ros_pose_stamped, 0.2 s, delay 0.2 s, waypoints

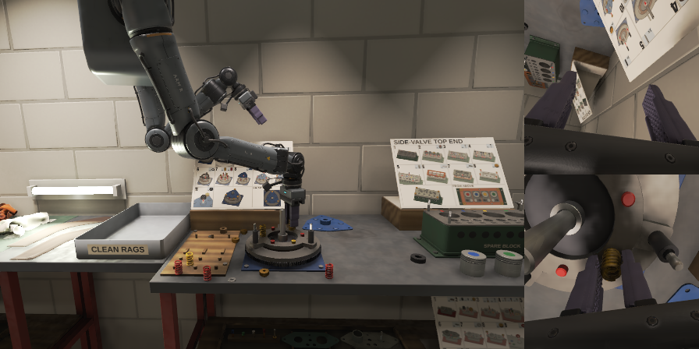R 472 -98 81, 0 0 -100, 0 100 0, 25. L 460 148 432, 59 -14 -79, 23 97 0, 76. Base. Camera 42 -947 419, 35 92 -18, 93 -36 -2
right_pose: {position: {x: 0.4723, y: -0.0977, z: 0.0808}, orientation: {x: 0.001, y: -1.000, z: 0.002, w: 0.001}}
right_gripper: {position: 0.0245}
left_pose: {position: {x: 0.4600, y: 0.1480, z: 0.4318}, orientation: {x: 0.109, y: 0.941, z: -0.036, w: 0.319}}
left_gripper: {position: 0.0759}
base: {forward: 0.0000, left: 0.0000, turn_left: 0.000}

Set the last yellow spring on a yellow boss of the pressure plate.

right_pose: {position: {x: 0.4722, y: -0.0977, z: 0.0915}, orientation: {x: 0.001, y: -1.000, z: 0.003, w: -0.001}}
right_gripper: {position: 0.0305}
left_pose: {position: {x: 0.4598, y: 0.1477, z: 0.4318}, orientation: {x: 0.109, y: 0.941, z: -0.036, w: 0.319}}
